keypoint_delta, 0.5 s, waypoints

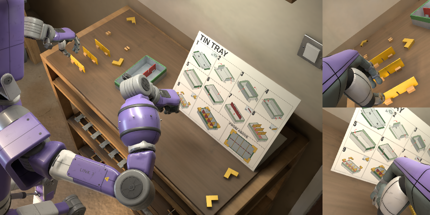R 5 1036 751, 0 100 0, 91 0 42, 0, tips 21 44 80, 17 48 124, 6 44 74, -10 40 66. L -376 1103 1104, 4 100 4, -71 6 -70, 18, tips 15 -31 124, 24 -63 125, 6 -64 125, -10 -41 66. Base. Camera 1184, -1 80 60, 100 1 0

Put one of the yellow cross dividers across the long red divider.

R500500500t501500500i500499500m500499500r500500500 L501537498505499508493500497t500495500i500504500m500505500r500501500 B500500500
